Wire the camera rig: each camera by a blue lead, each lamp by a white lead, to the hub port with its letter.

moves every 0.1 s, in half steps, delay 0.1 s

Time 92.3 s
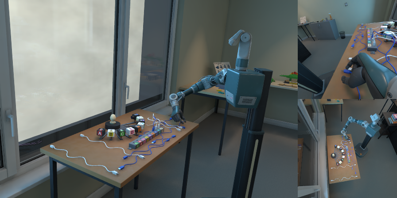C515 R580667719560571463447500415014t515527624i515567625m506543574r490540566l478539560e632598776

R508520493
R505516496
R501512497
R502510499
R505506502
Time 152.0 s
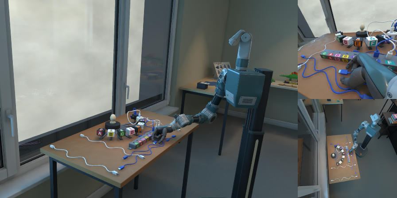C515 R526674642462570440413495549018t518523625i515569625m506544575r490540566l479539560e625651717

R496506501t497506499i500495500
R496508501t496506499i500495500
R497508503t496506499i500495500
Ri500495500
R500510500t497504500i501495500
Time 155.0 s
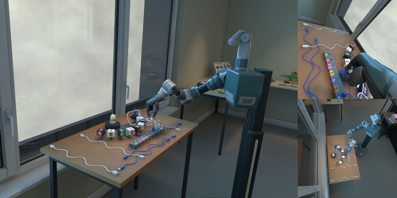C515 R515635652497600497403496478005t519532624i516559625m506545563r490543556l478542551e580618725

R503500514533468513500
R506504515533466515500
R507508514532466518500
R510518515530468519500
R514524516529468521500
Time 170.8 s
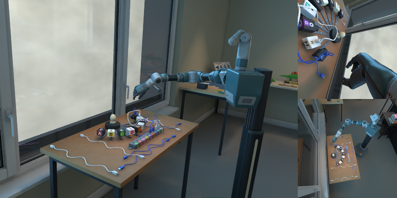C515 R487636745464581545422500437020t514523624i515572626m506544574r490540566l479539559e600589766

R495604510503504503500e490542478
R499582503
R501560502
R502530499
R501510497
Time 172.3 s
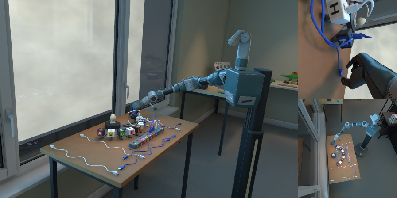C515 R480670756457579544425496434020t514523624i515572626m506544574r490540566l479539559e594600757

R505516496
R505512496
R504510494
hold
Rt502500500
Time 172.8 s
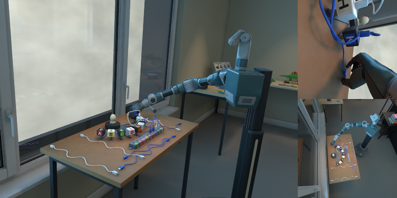C515 R479675757456578544425495434020t513523624i515572626m506544574r490540566l479539559e592602755

R505502496
Rt503500500
Rt504500500
Rt503503500i500496500
R507502497t502505500i500494500
Ri500494500
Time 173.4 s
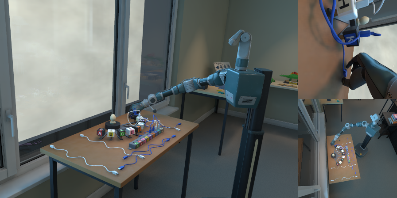C515 R479675757456578544425495434019t513523624i515570626m506544574r490540566l479539559e592602755

Ri500494500
Rt503504500i501494500
Rt503504500i501493499
Rt503505500i501493499
Rt502505500i501493500
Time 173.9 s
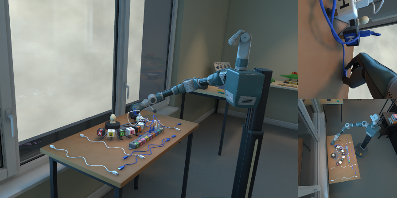C515 R479675757456578544425495434011t513527624i515562626m506544574r490540566l479539559e592602755

Rt502505500
Rt502502500
Rt502509497i501491496m500500499r500500499l500500499
Rt503519494i503482492m500500497r500500497l500500498
Rt504526491i505475488l501500497
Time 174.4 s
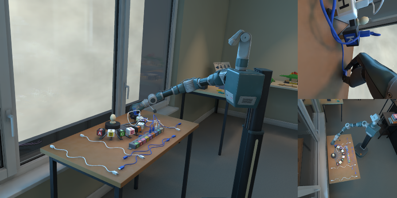C515 R479675757456578544425495434006t513530624i516558626m506544573r490540566l479539559e592602755

R507504497t504524491m500500497r500500497
R510506498t504525491i505475488m500500497r500500497l501501497
R510508498t504524491m500500497
Rm500500497r500500497l500500498
Rm500500497r500500497l500500498
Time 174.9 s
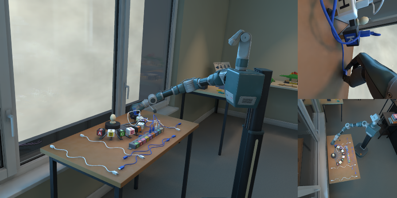C515 R479675757455578543425494434004t513532624i516557625m506544569r491540561l479540555e592603755

R509510496
Rm500500497r499501497l500501498
hold
hold
R520504514499506498500m500501498r500501499l500501499
R533500530500512496500
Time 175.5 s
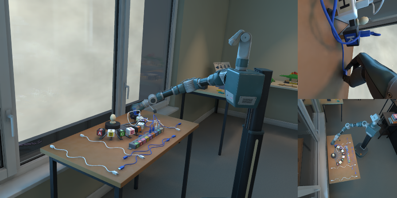C515 R479675757455578543425494434004t513532624i516558625m506544565r490541557l479541552e592603755

R549492550500520496500
R559482561501526497500m500500499r500502499
R566468569502528499500t504521493i504478491
R568460568502528499500t504518494i504480492
R572454567502526499500t502510497i502488495l500501499
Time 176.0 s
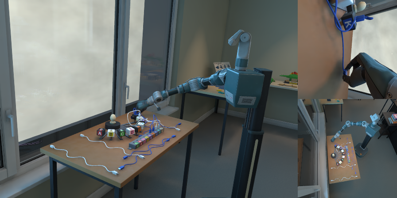C515 R493671773467579552413496450005t514532624i517557626m506545563r490543556l478541551e604602764

R573452564503526497500i499488495
R576448559503524497500t504513497i496486494
R575444553501520497500t504516495i501483493
R575436551501514497500t503519494i503481492
R573430547t502521493i504478491l500499501
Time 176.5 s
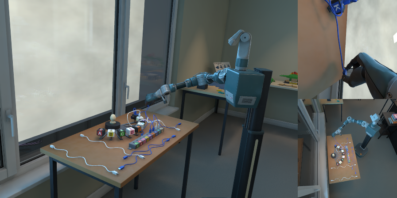C515 R512657789479579558405498469005t516531624i516558625m506545562r490543556l478542550e621592775

R569424542499502496500t501523491i504476489
R566418539497500497500t502524491i505475489
R561412537495500498500t501524491i505475488
R559408531495500498500
R556404524495500498500e559432499
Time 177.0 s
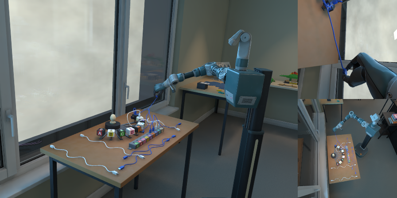C515 R529637800482580557404500471004t516532624i516558626m506545562r490543556l478541551e636570781

R554400514
R549398499497498499500
R543396484
R541398474498494501500
R543398473498488501500
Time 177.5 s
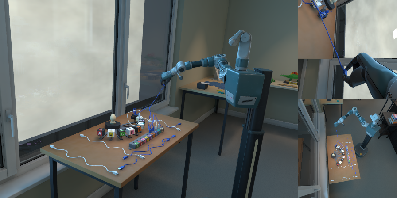C515 R542611800483582555405500470005t516532624i516558625m506545562r490543556l478541551e651553779

R545398472500484500500t500523492i505474488
R546400474500484500500
R541410474498482501500
R537420478497484499500
R528438483499486498500
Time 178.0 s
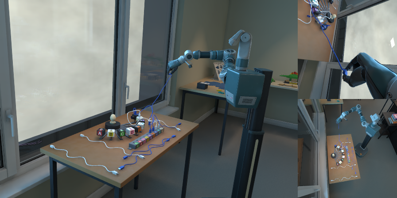C515 R553586794475582552410500457005t514532624i516558625m506545562r490543556l478541551e666542774

R520454486500490500500
R512476491
hold
R499498498
R499498498
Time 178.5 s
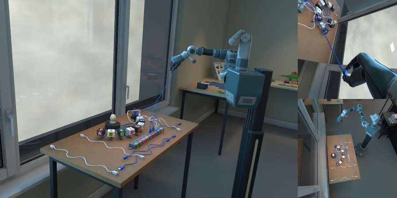C515 R557579792472582551412500452005t513532624i516558625m506545562r490543556l478541551e671542772

R501498497500498500500
hold
hold
hold
hold
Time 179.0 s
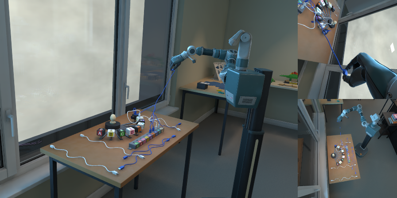C515 R556579792472582550413500451005t513532624i516558625m506545562r490543556l478541551e671542772

R512502510500504500500
R524504525500510500500
R535506536500514500500
R538508539500514500500
R541510540500514500500
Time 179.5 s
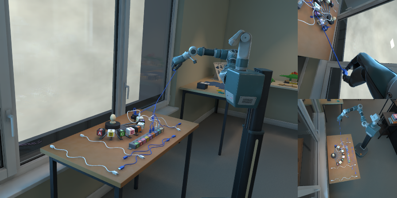C515 R561580798476582552409500458005t514532624i516558626m506545562r490543556l478541551e674542771

R541512542500514500500
R544512543500516500500
R544514543500516500500
R543516541500516500500
R542518538502514499500
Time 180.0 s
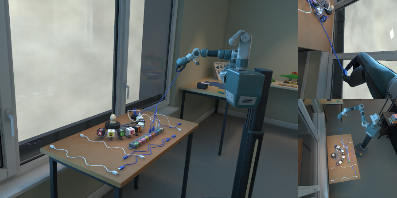C515 R572584809483582555404499471005t515532624i516558626m506545562r490543556l478541551e680541768

R540520534502514499500
R538520533500514500500
R535518530500512500500
R531516525500510500500t499523491
R521508516
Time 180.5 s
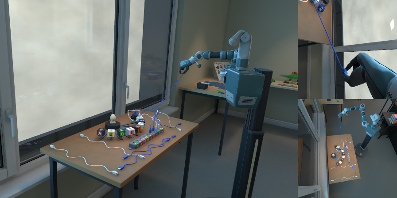C515 R582590819490582556401499483004t516532624i516558626m506545562r490543556l478541551e685540765

hold
R503498501
Rt497521492i505473487
hold
hold
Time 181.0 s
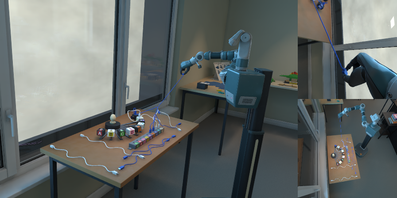C515 R584591820491582556401499485004t516533624i516559626m506545562r490543556l478541551e686540764

hold
hold
hold
R507494506
R512492515
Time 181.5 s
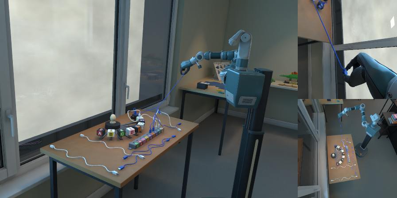C515 R584591820491582556401500485004t515533624i516559626m506545562r490543556l478541551e686540764

R517492522
R517490522
R518490521
R516490520
R511492513t496521492i505472487
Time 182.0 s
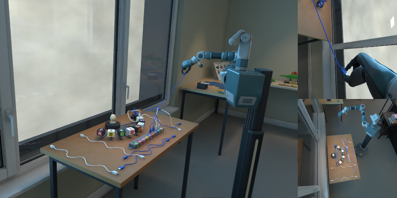C515 R587589825491582556401499485004t516533624i516559626m506545562r490543556l478541551e687543765

R507494506
hold
Rt494521491i505472486
hold
hold
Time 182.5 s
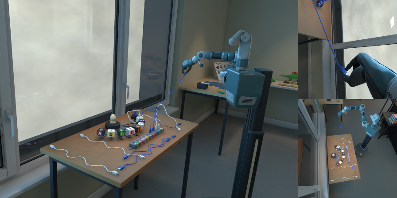C515 R588589826491582556401499485005t516533624i516559626m506545562r490543556l478541551e687544765

hold
hold
hold
hold
hold
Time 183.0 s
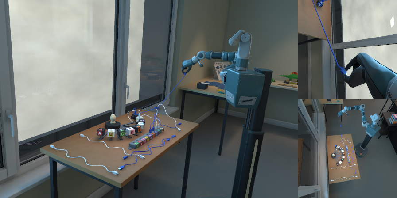C515 R588589826491582556401499485005t515532624i517558626m506545562r490543556l478541551e687544765

hold
hold
hold
hold
hold
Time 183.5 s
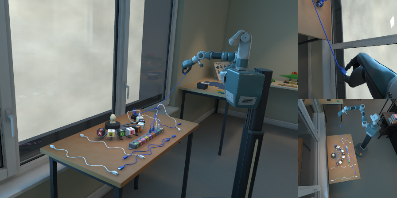C515 R588589826491582556401499485005t515532624i517558626m506545562r490543556l478541551e687544765

hold
hold
R501518497502504499500
R500542494502510499500
R500564494501514497500
R500576494502516499500e472470504
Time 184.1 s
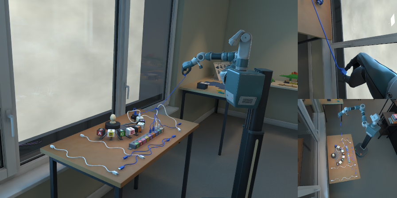C515 R588593826493582557401500488004t512532623i517558625m506545562r490543556l478541551e687542765

R501586497502514499500t501521493e465476509
R505590502502514499500t504521493e468498516
R509590512502512499500t508521494i503475488e482536526
R511590513503512501500
R511590513503510501500t511523493i503477489
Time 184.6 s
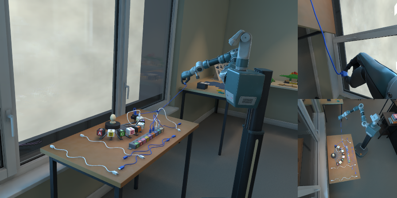C515 R590615827501581558400500502003t505532623i518554624m506545562r490543556l478541551e680540767

R510590509504508500500
R509588507506508498500t511525491i503478489
R508590505506508498500
R509590507506506498500e492584514
R511590511504506500500t510521494i502481491
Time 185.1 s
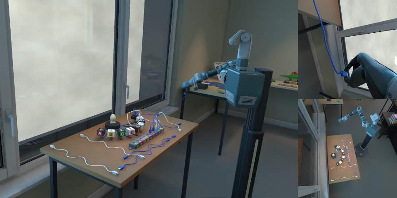C515 R592639831506580560401500510004t508531623i518554625m506545562r490543556l478541551e681561773

R510588515503506501500t511523493i502479490
R514584520500506500500t511525491i503478489
R519566527
R523546532500502500500t506527490
R521526526t502519493i503485493
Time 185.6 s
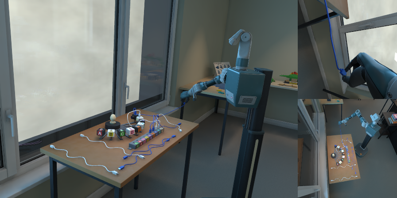C515 R595662836509579561401500515000t516538622i518547622m506545562r490543556l478541551e678577774

R513510519t502519493
R507500508t500499502i499505503m500498512r500497510l501498509
Rt500501502i499504503
Rt501502501i500502502
Rt501505500i500499500
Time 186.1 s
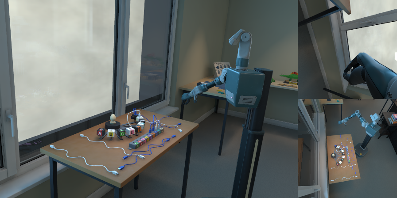C515 R599665841509579561401500516000t514538624i517551625m506543572r490540563l478539558e677579775

R499500498t501505498i501494498
Rt502513496i502487495m500500497r500500497l500500497
Rt501504499i501495499l501500497
Rm500500497r500500497
Rm500500497r500500497l501500498
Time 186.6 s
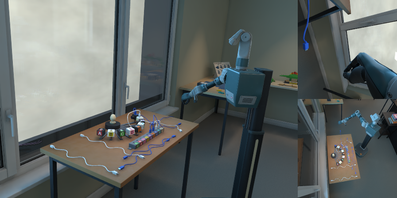C515 R599666841509579561401500516000t515540624i517550625m506543572r490540563l478539558e677579775

Rm500500497r500501498l500500498
hold
Rl500501499
hold
hold
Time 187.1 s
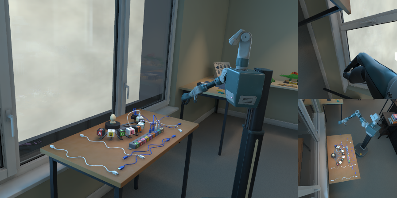C515 R599665841509579561401500516000t515540624i517551625m506543569r490541561l479540555e677579775

Rm500501500
hold
Rt500504498
hold
Ri500496499
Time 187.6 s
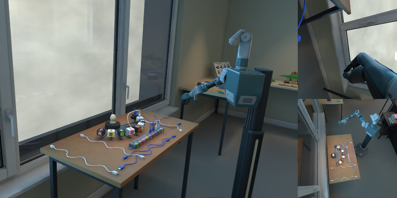C515 R599665841509579561401500516000t515540624i517551625m506544568r490541561l479540555e677579775

Rt501503499
Ri501497499
hold
Rt501505499
hold
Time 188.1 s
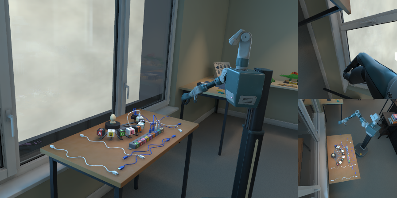C515 R599665841509579561401500516000t515538624i518549625m506544568r490541561l479540555e677579775

Rt500505499i500499500
Rt500504499i499500500m500500501r500500501l500499501
Rt500505498i500499499
Ri500497499
hold
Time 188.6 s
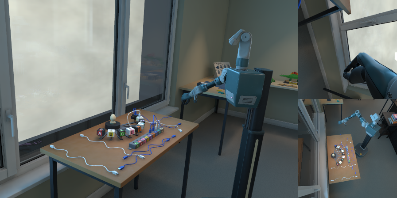C515 R599665841509579561401500516000t514540624i517551626m506544569r490541561l478540556e677579775

Rm500500499r500500499l501501499
hold
hold
Ri501497499
hold
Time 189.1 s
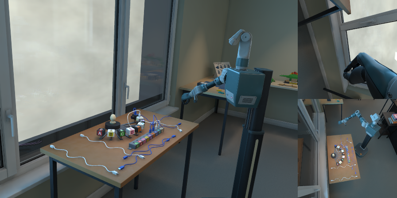C515 R599665841509579561401500516000t514540624i517551626m506544568r490541561l479540555e677579775

hold
hold
hold
hold
hold
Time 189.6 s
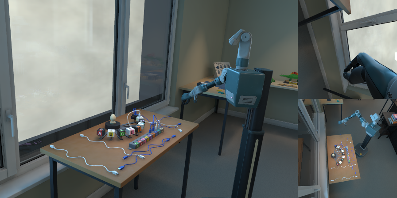C515 R599665841509579561401500516000t514540624i518551626m506544568r490541561l479540555e677579775

hold
hold
hold
hold
hold
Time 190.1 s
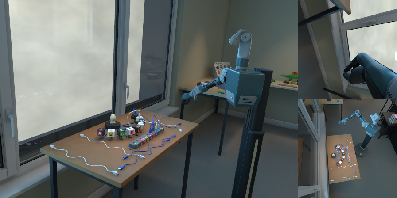C515 R599665841509579561401500516000t514540624i518551626m506544568r490541561l479540555e677579775

hold
hold
hold
hold
hold
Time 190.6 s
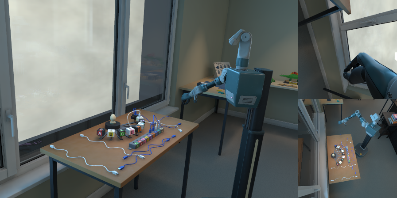C515 R599665841509579561401500516000t514540624i518551626m506544568r490541561l479540555e677579775

hold
hold
hold
hold
hold
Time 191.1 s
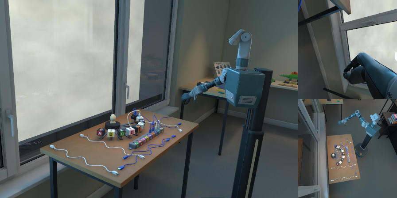C515 R599665841509579561401500516000t514540624i518551626m506544568r490541561l479540555e677579775

hold
hold
hold
hold
hold
